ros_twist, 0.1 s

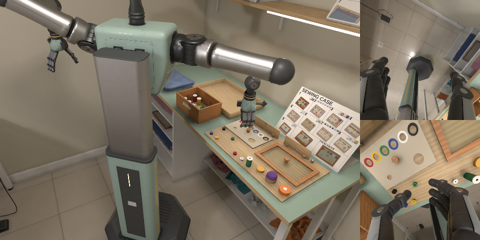R 248 -500 149, 0 1 -100, -94 -34 0, 37, tips 0 -28 145, 23 27 147, 0 27 147, -23 27 147. L 198 526 370, 1 0 -100, 90 -43 1, 126, tips 0 76 145, 23 -74 147, 0 -74 147, -23 -74 147. Base. Camera -931 -437 917, 80 20 -56, 26 -97 2

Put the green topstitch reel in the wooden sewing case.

right_twist: {linear: {x: -0.209, y: -0.102, z: 0.001}, angular: {x: 0.02, y: 0.00, z: -0.52}}
right_gripper: {position: 0.037}
right_thumb: {thumb_x: 0.000, thumb_y: 0.000, thumb_z: 0.000}
right_index: {index_x: 0.000, index_y: 0.000, index_z: 0.000}
right_middle: {middle_x: 0.000, middle_y: 0.000, middle_z: 0.000}
right_ring: {ring_x: 0.000, ring_y: 0.000, ring_z: 0.000}
left_twist: {linear: {x: 0.000, y: 0.000, z: 0.000}, angular: {x: 0.00, y: 0.00, z: 0.00}}
left_gripper: {position: 0.126}
left_thumb: {thumb_x: 0.000, thumb_y: 0.000, thumb_z: 0.000}
left_index: {index_x: 0.000, index_y: 0.000, index_z: 0.000}
left_middle: {middle_x: 0.000, middle_y: 0.000, middle_z: 0.000}
left_ring: {ring_x: 0.000, ring_y: 0.000, ring_z: 0.000}
cmd_vel: {linear: {x: 0.000, y: 0.000}, angular: {z: 0.00}}
